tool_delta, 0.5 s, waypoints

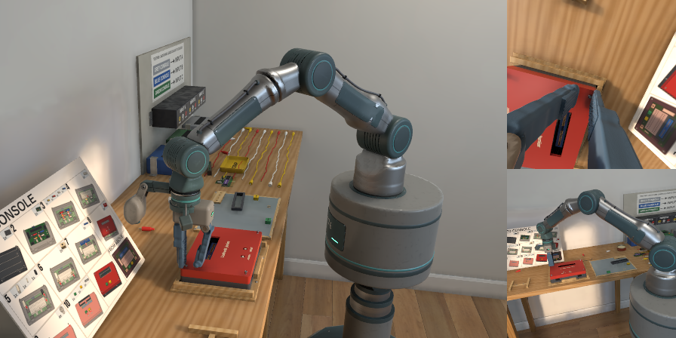R -133 601 1003, -2 100 -1, -99 -2 16, 22. Base. Camera 660, 1 35 94, 100 -4 0

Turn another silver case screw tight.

R497505492502499499500 B500500500
